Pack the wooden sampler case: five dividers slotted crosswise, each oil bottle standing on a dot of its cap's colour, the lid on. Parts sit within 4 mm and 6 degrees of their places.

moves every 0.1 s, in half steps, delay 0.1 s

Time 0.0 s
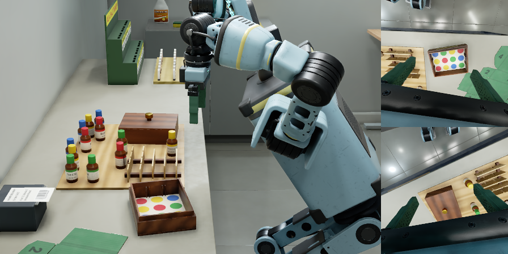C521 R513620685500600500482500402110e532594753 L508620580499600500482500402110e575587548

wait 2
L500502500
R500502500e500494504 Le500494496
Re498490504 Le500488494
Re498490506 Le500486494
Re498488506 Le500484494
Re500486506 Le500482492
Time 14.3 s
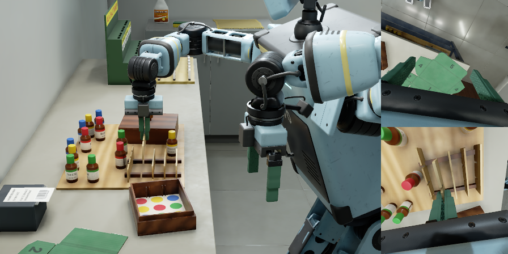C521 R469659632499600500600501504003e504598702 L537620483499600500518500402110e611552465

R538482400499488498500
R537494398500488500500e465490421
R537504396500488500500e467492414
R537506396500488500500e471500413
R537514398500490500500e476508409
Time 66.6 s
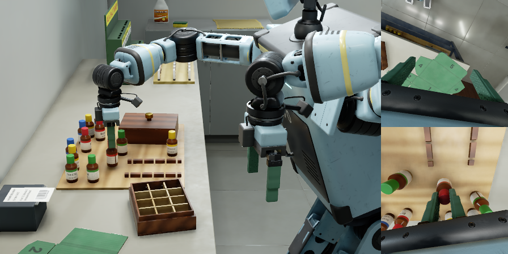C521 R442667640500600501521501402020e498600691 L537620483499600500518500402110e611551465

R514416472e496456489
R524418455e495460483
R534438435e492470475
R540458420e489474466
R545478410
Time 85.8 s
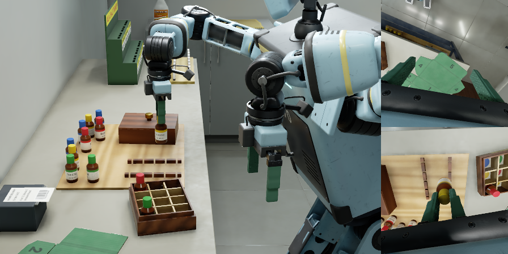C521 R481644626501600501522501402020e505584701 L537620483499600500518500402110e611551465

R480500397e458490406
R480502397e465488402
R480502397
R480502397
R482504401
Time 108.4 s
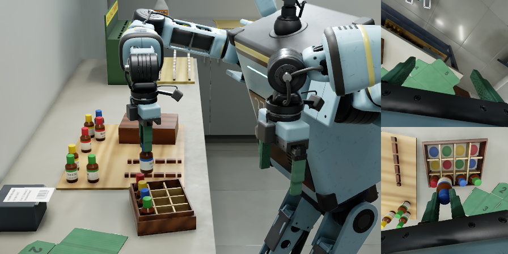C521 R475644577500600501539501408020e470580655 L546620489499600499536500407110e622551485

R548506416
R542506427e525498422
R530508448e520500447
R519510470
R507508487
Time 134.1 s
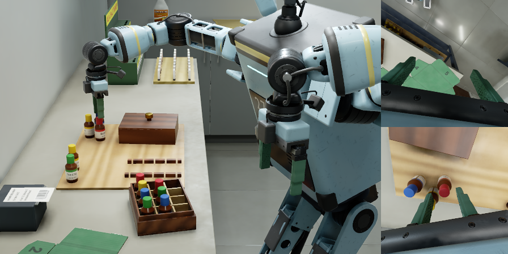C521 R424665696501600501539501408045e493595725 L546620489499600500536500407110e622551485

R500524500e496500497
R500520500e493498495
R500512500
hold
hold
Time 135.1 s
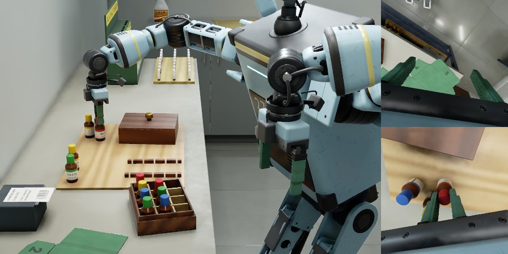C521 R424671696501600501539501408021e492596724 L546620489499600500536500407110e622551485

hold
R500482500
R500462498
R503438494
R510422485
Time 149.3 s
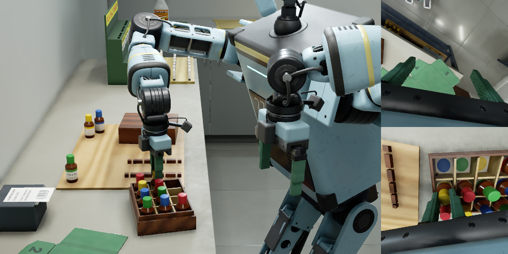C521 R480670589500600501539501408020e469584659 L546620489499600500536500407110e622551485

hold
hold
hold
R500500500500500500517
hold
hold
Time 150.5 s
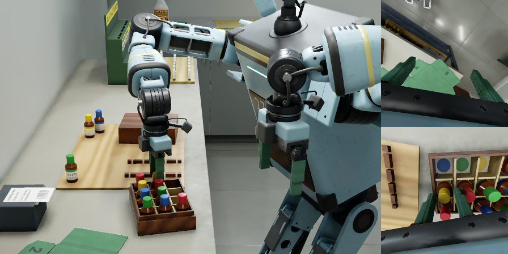C521 R480669589500600501539501408037e469584659 L546620489499600500536500407110e622551485

R492430519
R476450553e508470564
R460478585e509484592
R452494600e511504605
R450498603e517510607
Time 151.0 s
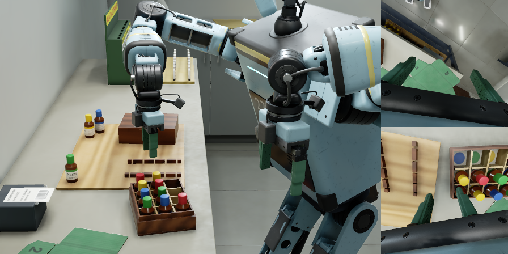C521 R473657603500600500539501408045e471577673 L546620489499600500536500407110e622551485

R452502602e524508600
R452498600
R454500600
R452502600
R452500600e539516574
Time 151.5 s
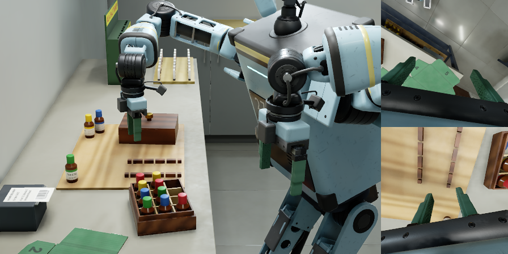C521 R460657631500600500539500408045e478581701 L546620489499600500536500407110e622551485

R452500602e543512569
R452500600
R452500600
R452498600
R452500600
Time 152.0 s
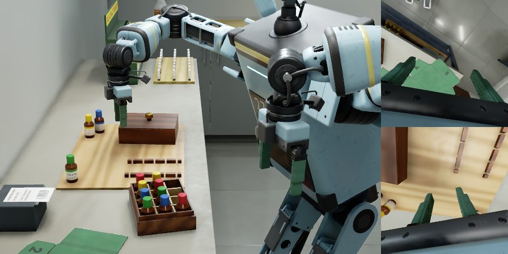C521 R447657659500600500539500408045e489587720 L546620489499600500536500407110e622551485

R452502600e530512533
R452502600
R452502600502500500500
R452504600
R452506600
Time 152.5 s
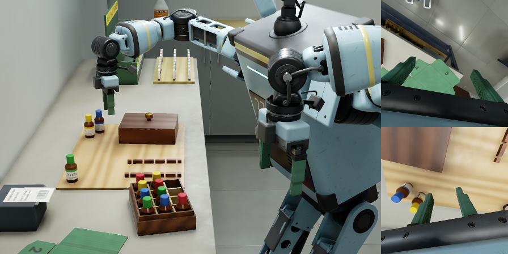C521 R434657687501600501539500408045e497591728 L546620489499600500536500407110e622551485

R453508598
R456512590500500500500
R461516577
R472520554
R485520530
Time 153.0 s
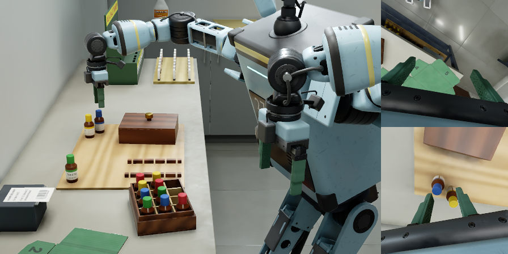C521 R422661712502600500539500408045e496594728 L546620489499600500536500407110e622551485

R493512511
hold
hold
hold
R500512498
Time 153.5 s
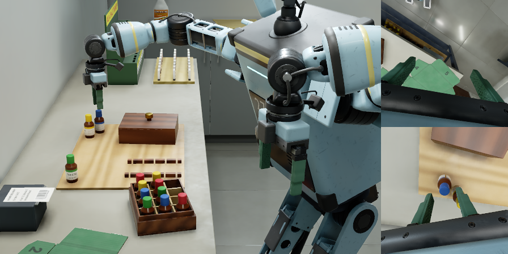C521 R421663714501600501539500408045e495595727 L546620489499600500536500407110e622551485

R502524498
R500530500
R500528500
R500526500
R500520500
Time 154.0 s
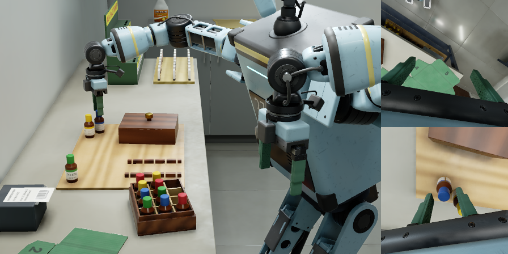C521 R421669714501600501539500408045e494596726 L546620489499600500536500407110e622551485

R500512500
hold
hold
R500500500500500500460
R500500500500500500460
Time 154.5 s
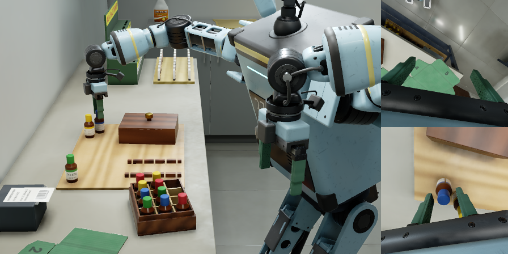C521 R421671714501600501539500408045e494597726 L546620489499600500536500407110e622551485

R500500500500500500460
R500500500500500500472
hold
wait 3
R500482500
R500462500
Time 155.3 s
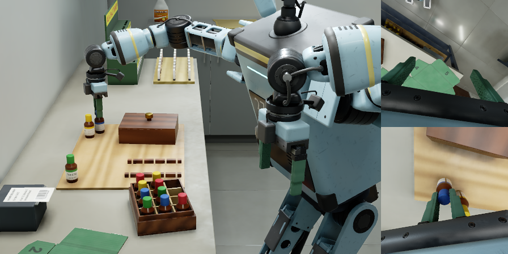C521 R421671714501600501539500408020e494597726 L546620489499600500536500407110e622551485

R503438496
R509422489e511476509
R517414470
R528418450
R540440431
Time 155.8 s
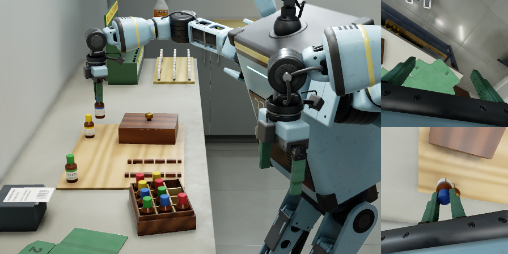C521 R423654711501600501539500408020e497593728 L546620489499600500536500407110e622551485

R548462416
R554482409
R555496407
R555502405e491488495
R555502403
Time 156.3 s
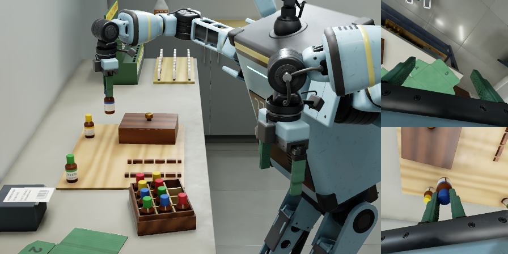C521 R436644688500600501539501408020e500592730 L546620489499600500536500407110e622551485

R555500403
R555502403
R553500405
R553502405e465474464
R553502405e465470456
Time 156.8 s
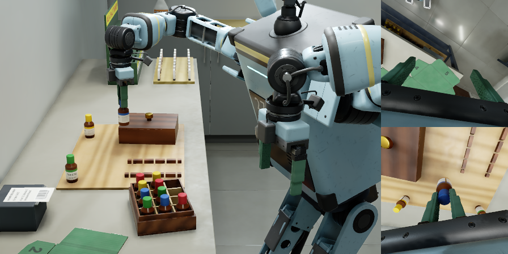C521 R451644662500600501539501408020e494588725 L546620489499600500536500407110e622551485

R555500405e462472450
R555500405e461474442
R553500405e458472435
R553500407
R553500405
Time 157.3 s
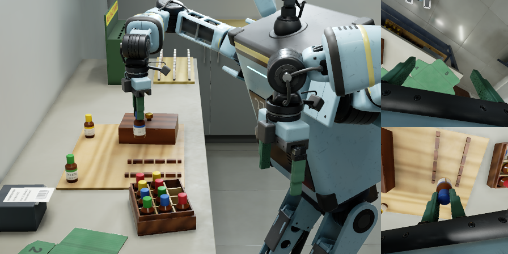C521 R466645636500600501539501408020e483580709 L546620489499600499536500407110e622551485

R555500405
R555502407e471474407
R553502405
R553502407
R550504415
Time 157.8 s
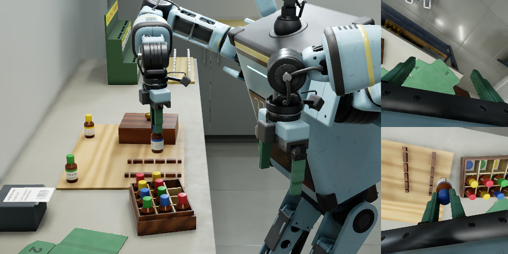C521 R480645609500600501539501408020e474573684 L546620489499600499536500407110e622551485

R542506427
R528510448e499494440
R517512470
R509506487
R502502496
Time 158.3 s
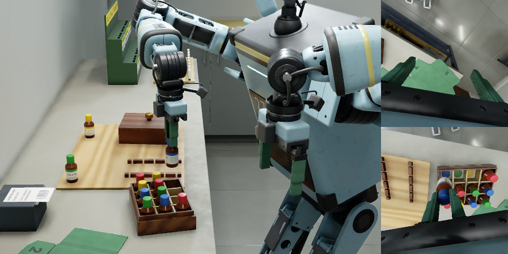C521 R490647592500600501539501408020e472572664 L546620489499600499536500407110e622551485

hold
hold
R500516500
R500534500500500502500
R500546502
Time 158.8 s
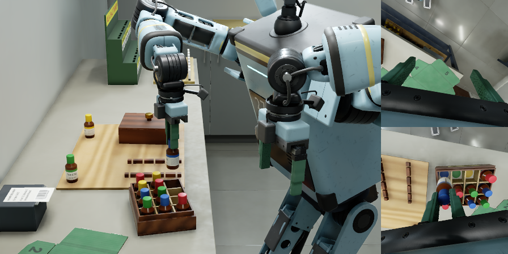C521 R491649592500600500539500408020e472573663 L546620489499600500536500407110e622551485

R500548502
R500542500
R500536500
R500532500
R500532500
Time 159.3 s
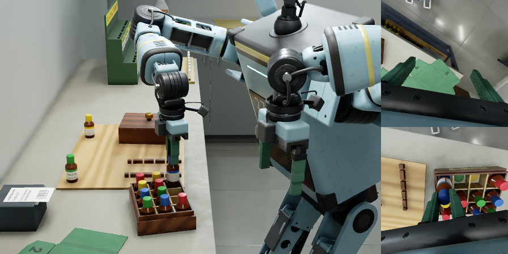C521 R491660592500600501539501408020e470579661 L546620489499600500536500407110e622551485

R498534500e497512492
R500532500
R500530500
R500526500
R500516500
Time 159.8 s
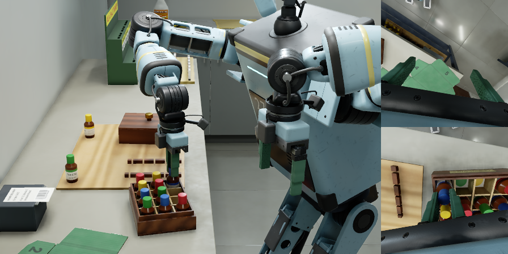C521 R491669592500600501539501408020e469584659 L546620489499600500536500407110e622551485

hold
hold
hold
R500500500500500500517
hold
hold
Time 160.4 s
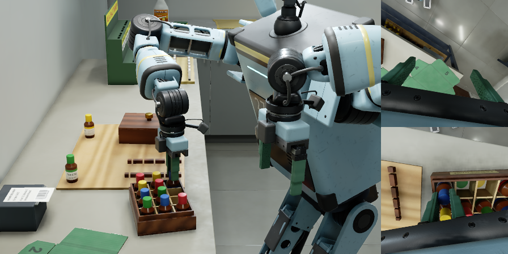C521 R491671592500600501539501408023e469585658 L546620489499600500536500407110e622551485

hold
hold
hold
R500484500
R500468500500500500507
R496450500
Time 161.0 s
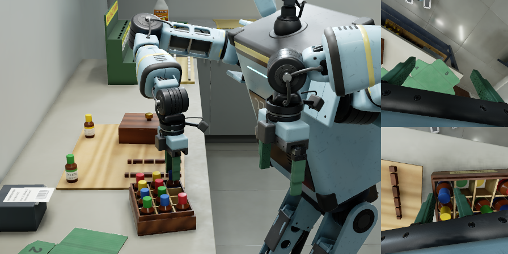C521 R491669592500600501539501408040e469584659 L546620489499600500536500407110e622551485

R484442504
R452462516e504480536
R419488528e501494546
R403500534
R401500534
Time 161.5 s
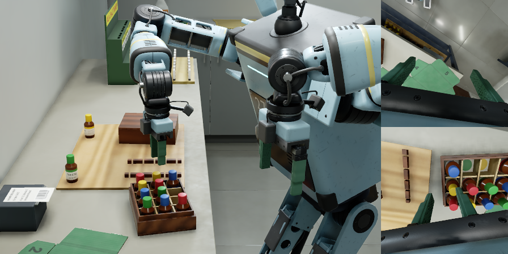C521 R478660596500600500539501408044e470579667 L546620489499600500536500407110e622551485

R403500532
R405500531
R405500531500500500500
R403500532e499510510
R403502532e498510502
